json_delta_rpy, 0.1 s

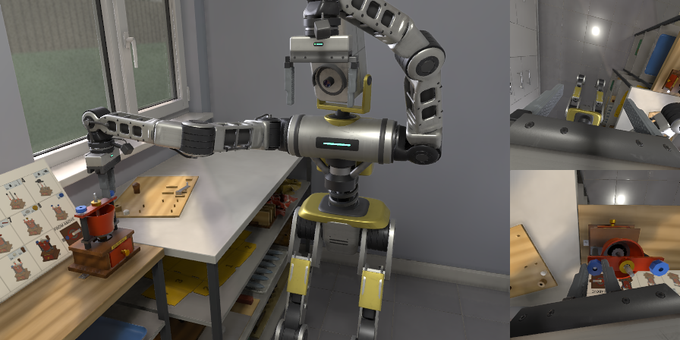R 355 -602 194, 0 0 -100, 97 26 0, 25. L 403 13 485, 0 0 -100, 0 -100 0, 110. Base. Camera 1202 189 624, -88 -35 -33, -36 93 -3

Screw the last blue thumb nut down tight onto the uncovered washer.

{"right": {"grip": 0.15}}
